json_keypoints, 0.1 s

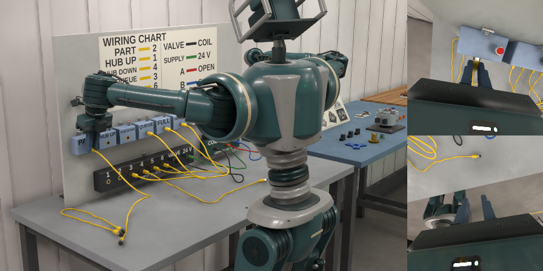R 299 -308 277, -26 0 -97, 1 -100 0, 28. L 588 250 215, 26 0 -96, 1 -100 0, 13. Base. Camera -871 1280 723, 66 -71 -26, -73 -68 -1
{"right": {"points": [330.6, -307.4, 392.7, 299.2, -284.0, 276.8, 299.7, -331.7, 276.8]}, "left": {"points": [556.6, 250.3, 330.9, 588.6, 234.0, 215.3, 588.1, 266.5, 215.2]}, "base": [0.0, 0.0, 0.000]}

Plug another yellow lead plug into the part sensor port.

{"right": {"points": [329.9, -307.5, 393.1, 298.6, -284.2, 277.1, 299.1, -331.9, 277.2]}, "left": {"points": [554.7, 249.9, 331.4, 586.1, 239.9, 215.6, 585.8, 259.9, 215.5]}, "base": [-0.2, 0.0, 0.001]}
